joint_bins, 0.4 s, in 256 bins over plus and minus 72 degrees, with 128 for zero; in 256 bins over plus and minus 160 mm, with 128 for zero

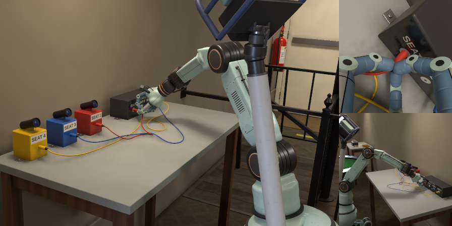R joints 33 19 88 65 36 -11, 642 -250 861, 73 8 -68, 32 -92 24, 2, tips 0 -10 133, 4 3 128, -9 6 133. Torso joints 27. Base. Camera -238 1186 1336, 43 -86 -27, -89 -46 5

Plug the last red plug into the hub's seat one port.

129 127 131 130 128 125 20 128 116 131 138 134 132 117 135 133 128 128 128 128
